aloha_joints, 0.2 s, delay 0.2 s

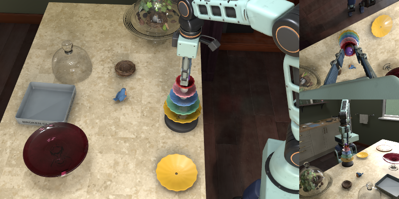R joints 6 14 -32 105 9 63 138, 394 -240 248, 0 0 -100, -1 100 0, 39. Torso joints 441. Base. Camera 304 623 1143, 16 -62 -77, -97 -24 0
[0.098, 0.249, -0.565, 1.839, 0.150, 1.095, 2.414, 0.28, 0.441, 0.000, 0.000, 0.000]

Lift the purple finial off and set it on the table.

[0.045, 0.258, -0.627, 1.839, 0.169, 1.096, 2.811, 0.16, 0.441, 0.000, 0.000, 0.000]
